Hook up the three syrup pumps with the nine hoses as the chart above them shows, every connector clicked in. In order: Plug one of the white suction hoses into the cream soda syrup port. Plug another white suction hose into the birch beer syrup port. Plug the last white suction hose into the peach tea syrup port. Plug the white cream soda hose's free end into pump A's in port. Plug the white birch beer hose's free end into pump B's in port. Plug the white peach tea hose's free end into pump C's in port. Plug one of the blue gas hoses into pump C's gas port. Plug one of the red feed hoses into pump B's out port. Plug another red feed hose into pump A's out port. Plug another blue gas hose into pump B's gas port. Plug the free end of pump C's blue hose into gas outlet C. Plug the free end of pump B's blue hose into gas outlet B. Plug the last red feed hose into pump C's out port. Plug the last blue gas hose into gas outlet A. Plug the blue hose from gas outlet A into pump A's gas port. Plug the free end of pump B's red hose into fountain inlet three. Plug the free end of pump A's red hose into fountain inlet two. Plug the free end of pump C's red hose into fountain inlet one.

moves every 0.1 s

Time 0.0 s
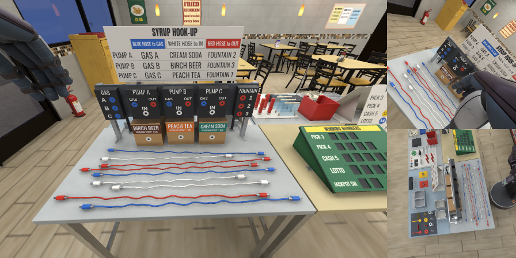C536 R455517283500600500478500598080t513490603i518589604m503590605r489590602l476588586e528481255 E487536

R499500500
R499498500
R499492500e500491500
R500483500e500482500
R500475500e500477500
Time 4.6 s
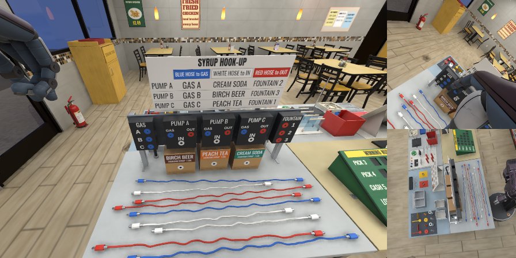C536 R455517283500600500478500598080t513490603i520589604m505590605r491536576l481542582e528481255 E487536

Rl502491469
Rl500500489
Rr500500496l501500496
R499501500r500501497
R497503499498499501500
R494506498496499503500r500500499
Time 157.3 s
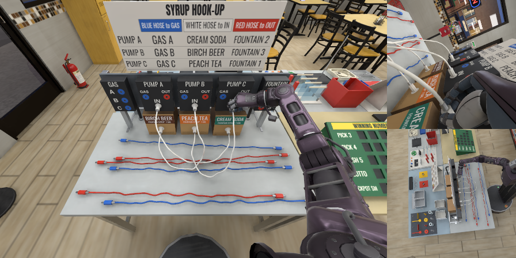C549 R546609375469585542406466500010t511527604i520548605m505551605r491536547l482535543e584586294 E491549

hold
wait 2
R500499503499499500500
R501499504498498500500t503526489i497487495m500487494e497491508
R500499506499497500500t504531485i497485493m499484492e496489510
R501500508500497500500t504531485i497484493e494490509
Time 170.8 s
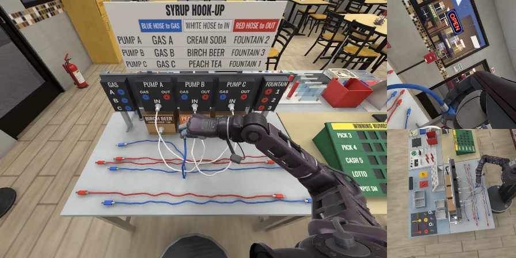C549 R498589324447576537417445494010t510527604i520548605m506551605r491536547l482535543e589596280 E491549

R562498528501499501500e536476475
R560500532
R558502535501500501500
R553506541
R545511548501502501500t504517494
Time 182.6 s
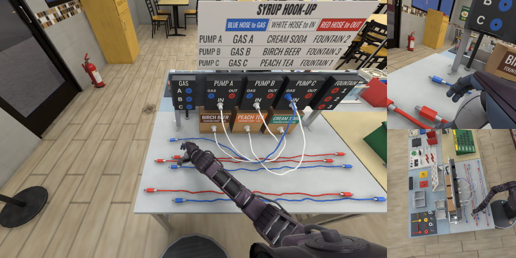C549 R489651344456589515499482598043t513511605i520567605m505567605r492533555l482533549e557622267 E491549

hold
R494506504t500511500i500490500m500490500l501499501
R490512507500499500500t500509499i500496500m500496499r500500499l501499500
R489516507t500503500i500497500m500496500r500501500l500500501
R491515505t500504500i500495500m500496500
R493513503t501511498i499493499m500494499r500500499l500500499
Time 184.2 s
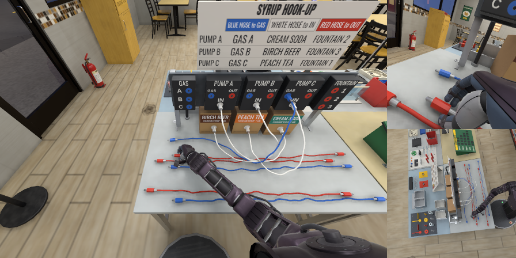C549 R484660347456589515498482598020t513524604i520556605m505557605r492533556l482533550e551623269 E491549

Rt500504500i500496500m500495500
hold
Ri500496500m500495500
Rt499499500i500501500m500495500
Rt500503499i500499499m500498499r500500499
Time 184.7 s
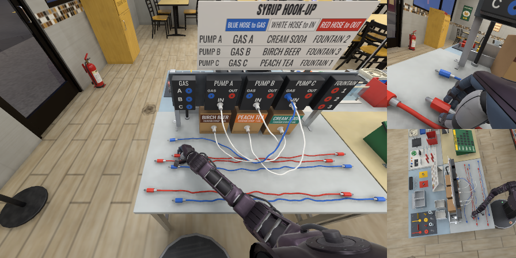C549 R484660347456589515498483598014t513526604i520554605m505552606r492533556l482533550e551623269 E491549

Rt500510497i499495499m500496498r500500498l501500498
Rt501517494i499492498m500493496r500500497
Rt500514495i499493498m500494497l501500498
Rt500510497m500496498r500500498l501500498
Rr500500498
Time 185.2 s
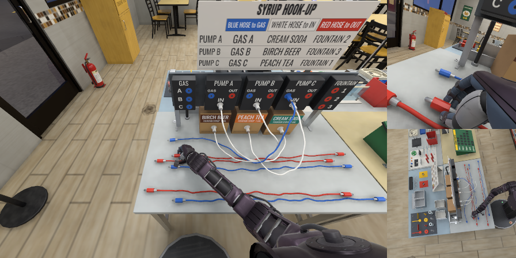C549 R484661347456589515498483598011t513528604i520553605m505551605r492533552l483533547e551623269 E491549

Rr500500498l500500498
Rr500500498l500500498
hold
Rr500500498l500500498
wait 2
R499493500r500501499l500501499
R499486500
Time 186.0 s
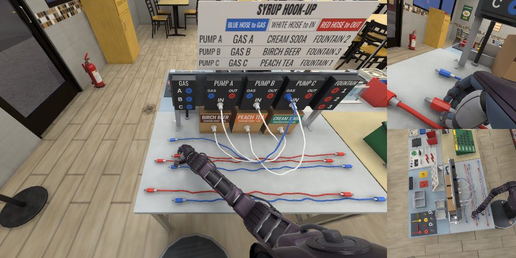C549 R484660347456589515498483598011t513528604i520553605m505551605r492533549l482533544e551623269 E491549

R499478500e508496506
R499477499e508496507
R500483499t502510497r500501499l500501499e505497505
Re501499502
hold
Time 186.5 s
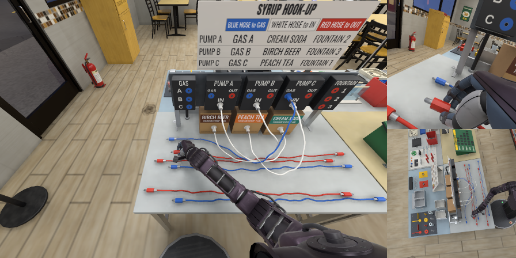C549 R484652347456589515498483598011t513528604i520553605m506551605r492535548l482535543e553621271 E491549

Rr499501499
hold
R500493498499501501500
R503481496496502501500
R511477486491506503500
R523486472483512505500t501511497r500501500
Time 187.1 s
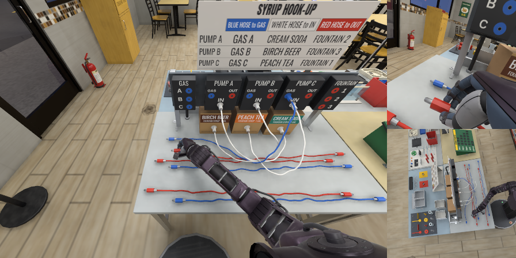C549 R486646345455588511502488599011t513528604i520553605m506551605r491536547l482535542e555621271 E491549

R533497460477516507500t502513496i499492498m499495498
R537501456475517508500t502514495i499491497m499494497
R539503455475518508500t502515495e529499474
R537504455475517508500i498490497m500493498e540491482
R538505455474517507500e554479491
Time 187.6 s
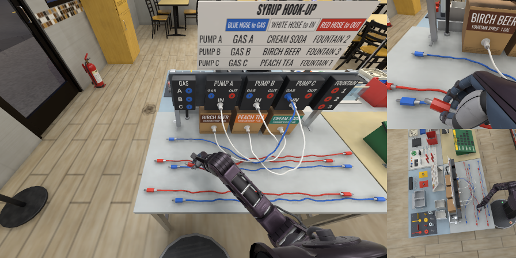C549 R502645326444583493527526593010t513529604i520553605m505551604r491536547l482535542e568621258 E491549

R539505454474518507500e559471492
R537505456475517507500e557465491
R533504460477515507500e551462492
R524503470482511505500e539467496
R512502484490506503500e521480499
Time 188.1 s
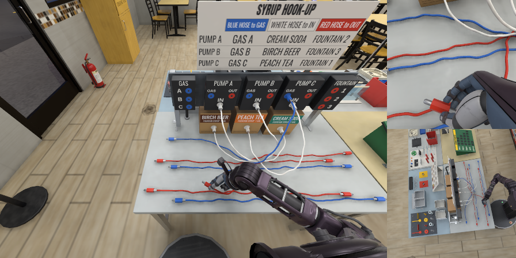C549 R520647303430568479544565562010t513528604i520552605m505550605r491536547l482535542e593606254 E491549

R503501496t503513496i499492498m500495498
Rt503510497i499493498m500496498
hold
hold
hold
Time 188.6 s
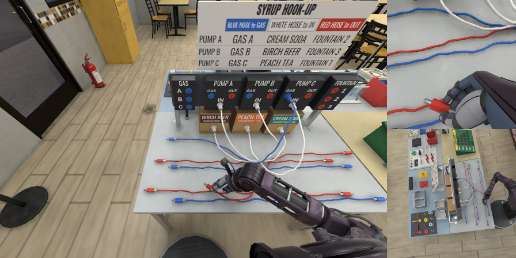C549 R521647302428566478545567559011t514528604i520552605m505550605r491536547l482535542e595604254 E491549

hold
hold
R500501501
hold
R499500500
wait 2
B499495500
B498488500
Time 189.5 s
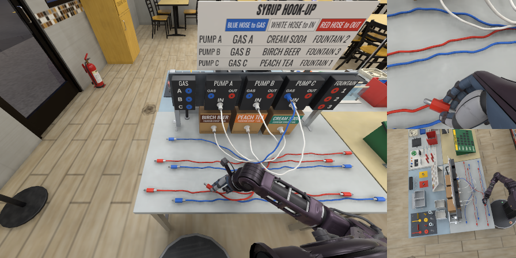C549 R522648302429567478545567559011t514528604i520552605m505550605r491536547l482535542e596604254 E491549

R501500500 B497478500
B496469500
B495461500
B493455499
B492448499
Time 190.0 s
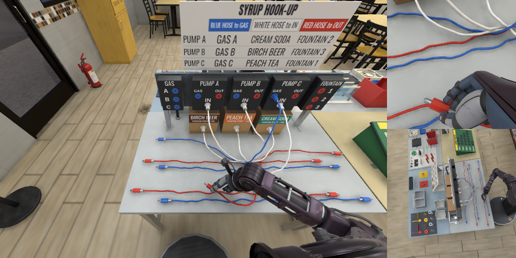C549 R522648302429567478545567559011t514528604i520552605m505550605r491536547l482535542e599604254 E491549

B492444499
Rt501511497i498492497m500497499 B492439500
B491437500
B491436500
B490436499
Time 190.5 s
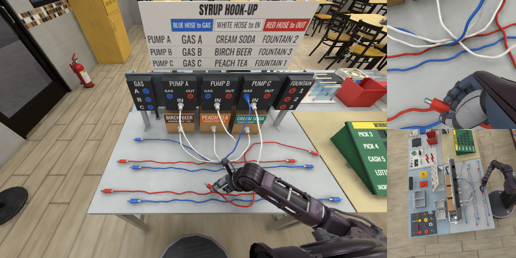C549 R522648302428566478545567559011t513528604i520552605m505550605r491536547l482535542e595604254 E491549

B491439499
B491442499
B492446500
B493452500
B495459500
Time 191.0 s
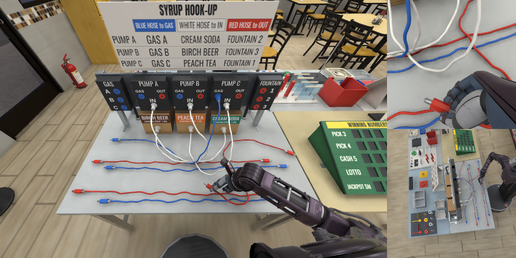C549 R521648302428566478545567559011t513528604i520552605m505550605r491536547l482535542e594604254 E491549

B496467499
B496475500
B497485500
hold
hold
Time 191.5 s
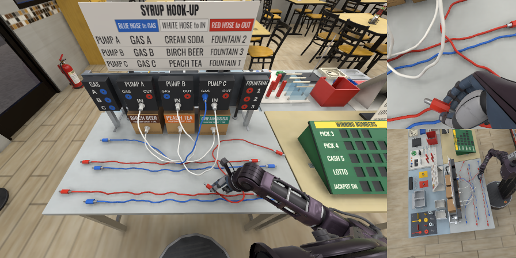C549 R521648302428566478544567559011t513528604i520552605m505550605r491536547l482535542e594604255 E491549

hold
hold
hold
hold
hold
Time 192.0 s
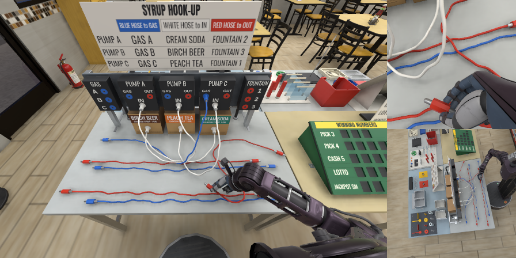C549 R521648302428566478545567559011t513528604i520552605m505550605r491536547l482535542e595604254 E491549

hold
R499485502499500505500e511486508
R500469505497500510500e521470517
R499453507495501514500t503512496e524461519
R497445507493502516500t503514495i499491497m500496499e519465514
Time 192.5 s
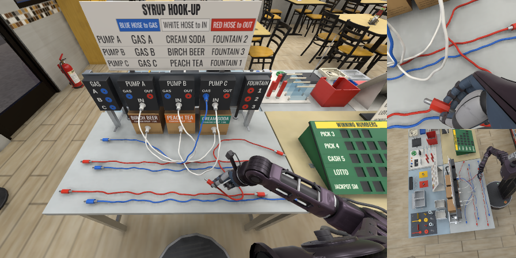C549 R521637303422557477537574556011t513528604i520552605m505551605r491536547l482535542e601595259 E491549

R495437507491503517500t503516494m500495498
R494435508490504516500i499490496
R493434509490506515500t503517494i498488496m499493497
R490435512489508514500e504478518
R484442521488511512500e497482529
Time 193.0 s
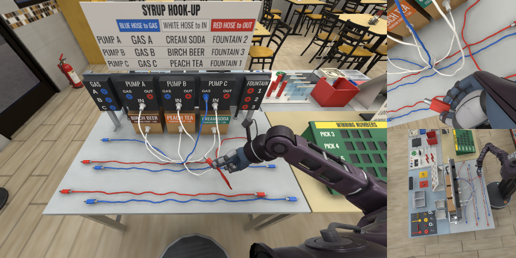C549 R519608307409533477521588542010t513529604i520552605m505551605r491536547l482535542e606583266 E491549

R477452532488513510500e487490538
R470469544489515508500e477496544
R467484552490517505500e470500545
R467496557491519503500e467499543
R470502558492520501500e465501538
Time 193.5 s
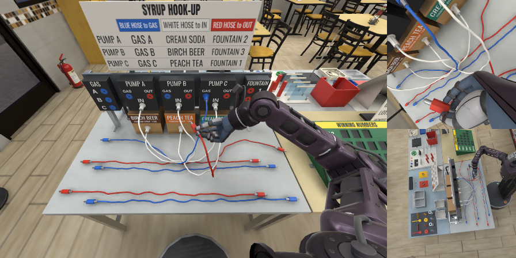C549 R506590328402518496516597520010t513528604i520552605m505550605r491536547l482535542e594580288 E491549

R476507559493522499500
R482512559494525497500
R489516558495526496500
R495517554496525496500
R499513545498519496500
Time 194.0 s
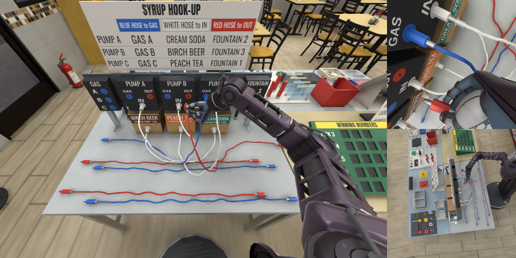C549 R497596361409522535524597499010t513528604i520552605m505550605r491536547l482535542e577582301 E491549

R500507535499513497500
R500502520
Rt501517494i498491497m500491496
Rt501515495i499492498m500493497
Rt501512496i499493498m500494497
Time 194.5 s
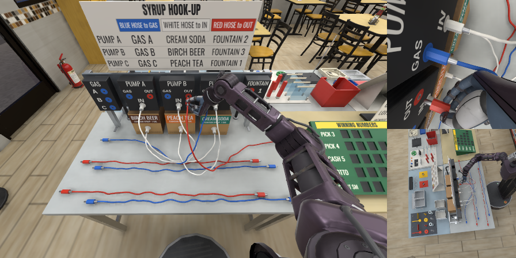C549 R497597371414525545526597495010t512528604i520552605m505550605r491536547l482535542e571581305 E491549

hold
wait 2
R499500498
hold
R499499498
hold
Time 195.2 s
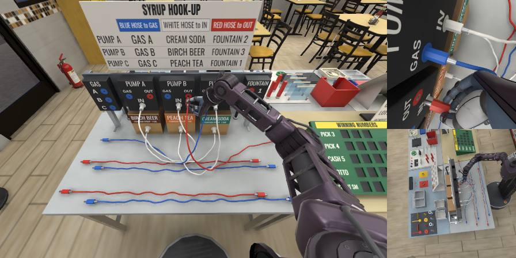C549 R497598371414525545526596495010t512528604i520552606m505550605r491536547l482535542e571581305 E491549

hold
hold
R500499502497501500500
R501498505495502500500
R501498506496501500500
R500498504
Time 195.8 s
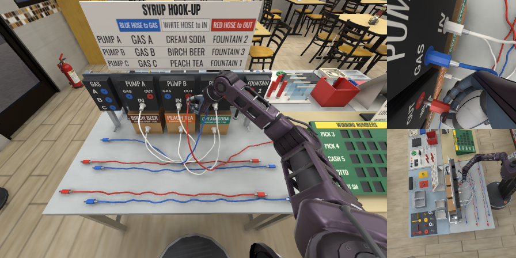C549 R498597373415527545526596490010t512528604i520552606m505550605r491536547l482535542e570580306 E491549

R499499504
R499499505
R500500507
R500499507
R500499506t502514495i499492497m500492497
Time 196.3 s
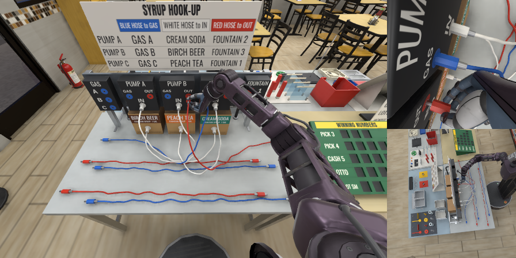C549 R498597376415527545526596490010t511528604i520552605m505551605r491536547l482535542e568579307 E491549

Rt503516495i498491497
Rt503518494m500491497
Rm500491496
Ri499490497
Rm500490496
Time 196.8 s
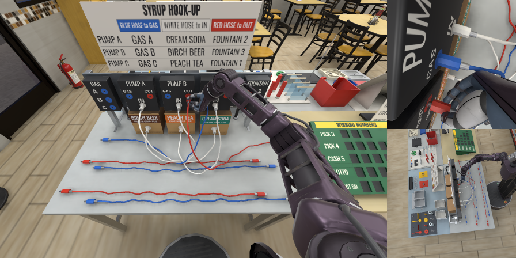C549 R498597376415528545526596490010t511529604i520552605m505551605r491536547l482535542e567579308 E491549

hold
Rt503519492i498489496m500489495
R499500503500500500500t505529486i497484493m499485492l500500501
R499500504t505531485i497483493m499484492
R500499506
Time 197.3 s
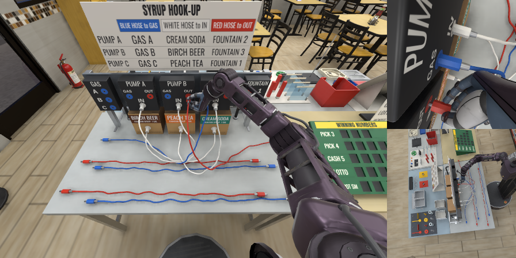C549 R498597377415528545526596489009t510529604i520551605m503550605r491536547l481535543e567579308 E491549

R500499507500500500500
R500500509t507530484m502483491
R499500510499500500500
R499500512e496493504
R499500513e497491504
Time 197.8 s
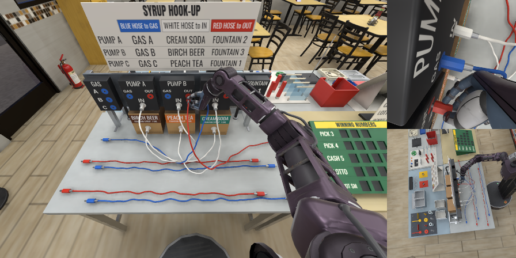C548 R498597379415529545526596487007t508531603i521550605m501552606r491536547l481535543e566578310 E491549

R499500513e498491504
R499500513e498492504
R499500513500500500500e497494503
R499500509500500500500e498496502
R499500506
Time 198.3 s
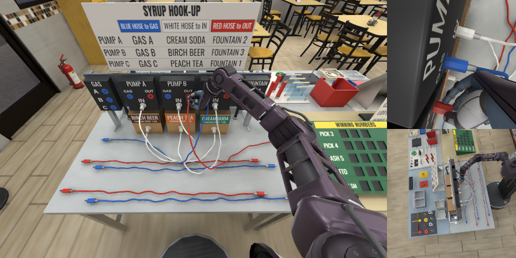C548 R498597381416530545526596486007t508531603i521550605m501552606r491536547l481535543e565575311 E491549

R498501501502499500500
R498501498
R497500497502499500500
R497500497
hold
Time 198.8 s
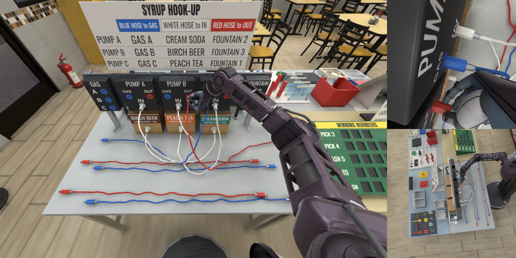C549 R498597378416529545526596489007t510530604i521550605m502551606r491536547l481535543e567576308 E491549

hold
R498500498500500501500t506528486i496486494m503483491
Rt504514495i498496498m503492496r500500501l501499502
Rt503492500i500509500m504507499r500499504l501497503
Rt503482501i501516501m504516500r500497506l501498506
Rt502480500i501516500m501517499r500498506
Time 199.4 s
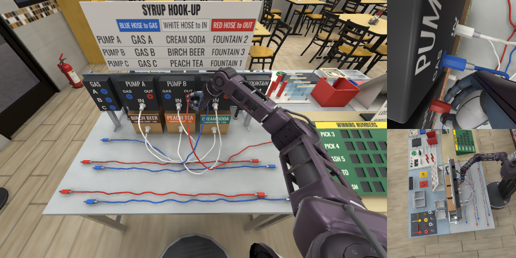C549 R497597378415528545526596489022t512524604i521559605m504558605r491535551l482532547e568576308 E491549

Rt501486500i499510500m501511500
Rt500495500i499503500m501503500
Ri499500500r500500501l500500501
Rt500501500r500500501
Rt500501500
R504498497
